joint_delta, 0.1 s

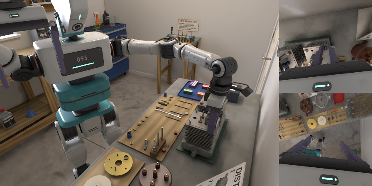R joints 151 28 -121 75 -41 107 -140, 420 -200 461, 0 0 -100, 0 -100 0, 128. L joints 97 25 -100 35 -80 91 -146, 636 323 158, 0 0 -100, 41 -91 0, 26. Torso joints 389. Base. Camera 953 -205 652, -73 46 -50, 55 83 -5

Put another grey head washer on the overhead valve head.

R501501500501500500500500 L512497501494501513508500
